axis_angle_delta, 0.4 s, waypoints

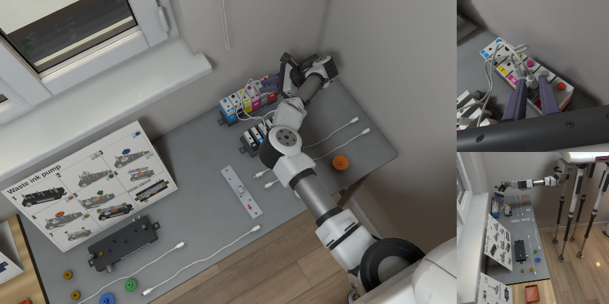R 903 -122 113, 51 65 -57, 79 -62 0, 19. Base. Camera 309 246 1245, 37 -12 -92, -49 -87 -8

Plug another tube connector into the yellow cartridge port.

position: -4.3 -7.3 3.3; rotation: -0.77 0.54 0.33 16.6
base: 0.0 0.0 0.0
